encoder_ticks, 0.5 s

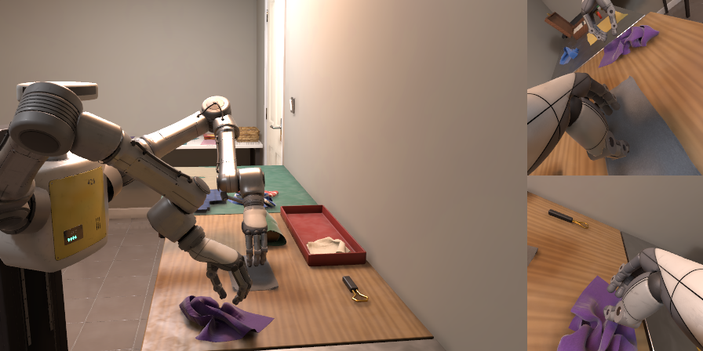R joints 122 53 -122 113 -119 38 -77, 610 -104 73, 8 14 -99, 99 6 9, 22, tips 15 31 134, 25 69 135, 7 70 135, -12 70 131. L joints 110 74 -121 129 92 -18 7, 557 183 46, 0 -2 -100, -45 89 -2, 54, tips 13 -15 134, 25 -86 135, 6 -86 135, -11 -87 131. Torso joints 557. Base. Camera 997 -1060 571, -30 93 -21, 95 31 1
3437,2651,655,3332,698,2482,1167,22,15,31,134,25,69,135,7,70,135,-12,70,131,3303,2892,666,3512,3098,1839,2123,54,13,-15,134,25,-86,135,6,-86,135,-11,-87,131,557,0,0,2048

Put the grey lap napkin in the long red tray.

3438,2651,655,3333,698,2482,1167,22,16,31,134,25,69,135,7,70,135,-12,70,132,3230,2889,691,3509,2989,1845,2189,54,13,-15,134,25,-86,135,6,-86,135,-11,-86,131,557,0,0,2048
